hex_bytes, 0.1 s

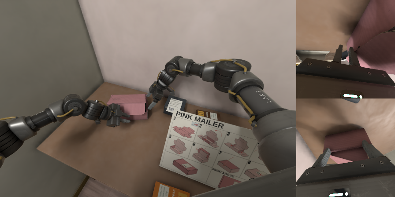R 7 567 530, -48 88 -4, 8 -1 -100, 100. L -116 579 404, 63 73 28, -8 -30 95, 20. Base. Camera 653, 0 72 70, 100 0 0

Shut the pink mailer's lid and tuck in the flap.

80880080480D8007F31757DD83C7B87FE857802D04800800800
